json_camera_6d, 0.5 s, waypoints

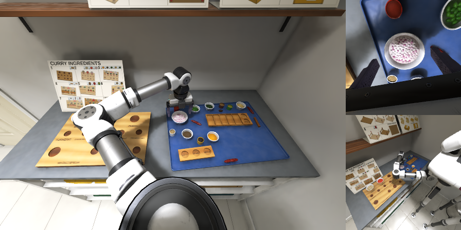R 37 -12 689, 0 67 74, 98 -13 12, 108. Base. Head 0 48. Camera 577, 0 -67 -74
{"arm": {"position": [0.037, -0.012, 0.689], "rotation": [-0.182, -0.730, 0.659, 0.983, -0.133, 0.125], "gripper": 0.108}, "base": [0.000, 0.000, 0.000], "head": [0.000, 0.837]}

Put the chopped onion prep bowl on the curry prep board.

{"arm": {"position": [0.040, 0.009, 0.713], "rotation": [-0.182, -0.724, 0.665, 0.983, -0.132, 0.125], "gripper": 0.108}, "base": [0.000, 0.000, 0.000], "head": [-0.002, 0.837]}
